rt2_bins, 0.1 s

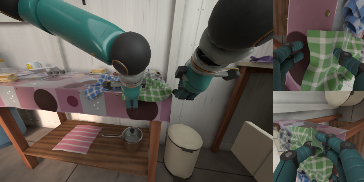R 508 -95 826, 74 0 -67, -67 -1 -74, 0, tips 0 -3 145, 12 3 146, -12 2 147. L 531 86 786, 73 15 -67, 65 13 75, 56, tips 0 37 145, 12 -36 147, -12 -36 147. Base. Head 9 20. Camera 186 14 938, 93 14 -35, 15 -99 0

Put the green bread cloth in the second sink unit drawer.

0 128 128 128 128 128 128 255 128 128 128 128 128 128 128 128 128 128 129 129 128 129 124 145 128 128 128 128 128 128 128 128 128 128 128 128 128 128
